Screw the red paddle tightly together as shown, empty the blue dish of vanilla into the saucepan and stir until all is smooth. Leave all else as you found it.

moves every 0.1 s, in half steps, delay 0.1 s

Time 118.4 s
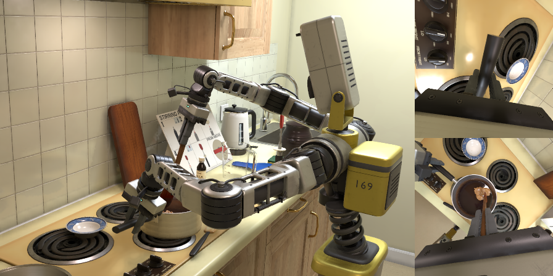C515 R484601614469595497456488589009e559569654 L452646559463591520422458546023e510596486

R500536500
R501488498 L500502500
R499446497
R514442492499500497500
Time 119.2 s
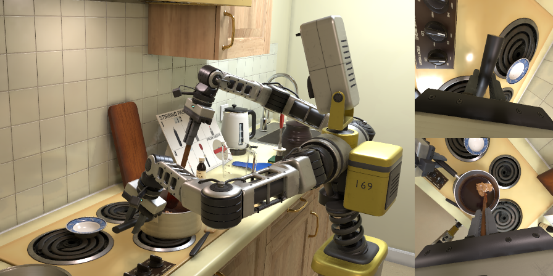C515 R488600612471596496455490589009e560569656 L452646559463591520422458546023e510596486

R500536500
R498484499
R492440503
R472442521501498503500
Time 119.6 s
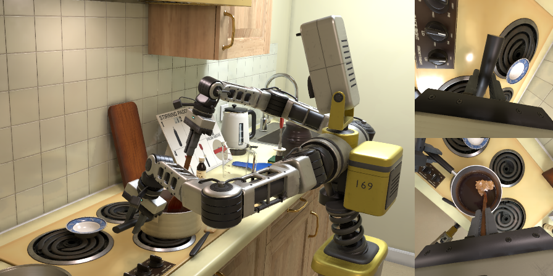C515 R488602612471596497456490589009e560568655 L452646559463591520422458546023e510596486

R457476539505500504500
R466524532503500503500
R487556512
R499558502
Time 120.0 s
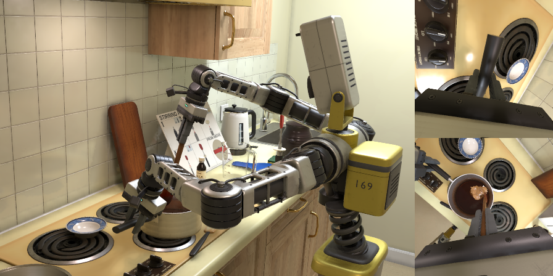C515 R482601618470595498455488589009e559570654 L452646559463591520422458546023e510596486

R500534500
R500482500500500500500
R500440496
R508440473498500499500
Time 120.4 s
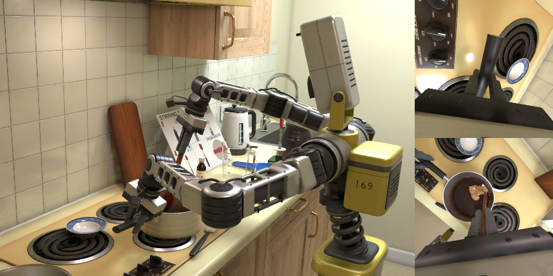C515 R482602618469595498456487589009e559568654 L452646559463591520422458547023e510596486

R517468451496500499500
R520488443494500498500
R521496442493500497500
R521500440493500497500
